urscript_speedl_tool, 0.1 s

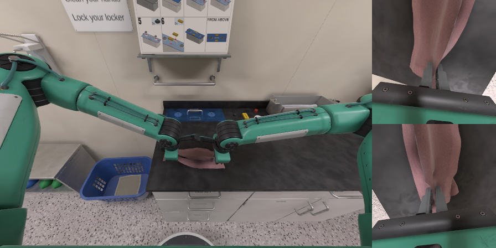R 136 493 325, -1 97 23, 0 -23 97, 8. L -55 489 334, 0 97 23, -1 23 -97, 8. Base. Head 0 41. Camera 538, 0 66 75, 100 0 0

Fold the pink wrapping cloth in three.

speedl(in_tool([-0.001, -0.003, 0.013, -0.04, -0.04, -0.01]), a=5) # right
rq_move(239) # right
speedl(in_tool([0.002, 0.014, 0.015, 0.00, 0.00, 0.00]), a=5) # left
rq_move(241) # left
set_base([0.000, 0.000, 0.00])
set_head([0.00, 0.00])
